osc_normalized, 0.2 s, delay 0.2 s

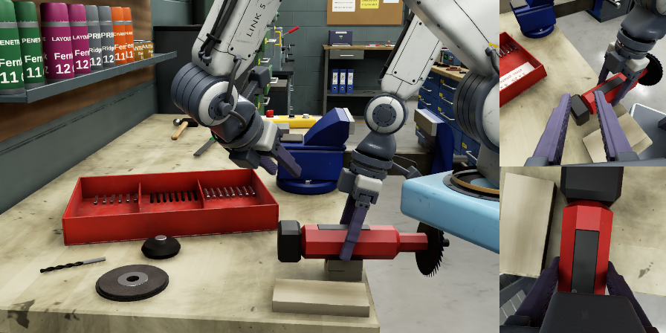R 557 193 58, 12 22 -97, 85 -52 -1, 55. L 572 314 212, 36 -73 -59, -88 -48 5, 32. Camera -110 771 444, 83 -48 -27, -50 -86 0

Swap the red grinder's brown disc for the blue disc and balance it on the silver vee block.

[0.007, -0.005, 0.013, -0.006, 0.001, 0.004, -0.13, 0.000, 0.000, 0.000, 0.000, 0.000, 0.000, 0.21]
